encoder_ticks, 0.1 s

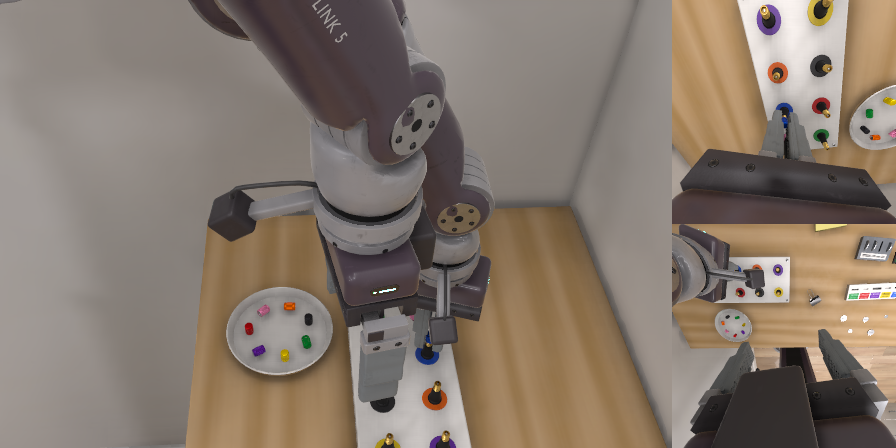R joints -27 28 30 92 0 31 27, 414 -10 258, 0 0 -100, 0 -100 0, 94. L joints -11 77 13 62 -1 28 72, 531 101 58, 1 0 -100, -87 49 -1, 9. Torso joints 879. Camera 318 -321 718, 16 67 -72, 97 -23 0
1741,2363,2390,3091,2047,2396,2356,94,1925,2923,2196,2748,2041,2363,2865,9,879

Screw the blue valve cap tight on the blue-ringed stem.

1740,2363,2390,3091,2047,2396,2357,94,1928,2924,2197,2743,2047,2371,2544,0,879
